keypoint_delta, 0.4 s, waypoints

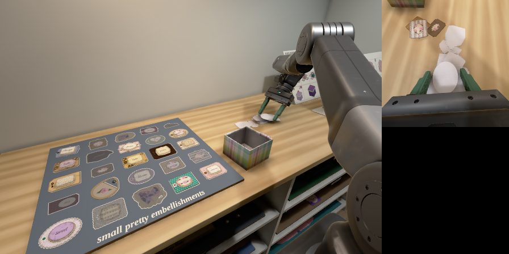R 353 373 770, -50 81 -31, -61 -7 79, 66. Base. Camera 403, -1 49 87, 100 1 0

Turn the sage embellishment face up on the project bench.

R500500500497499504503500496 B500500500
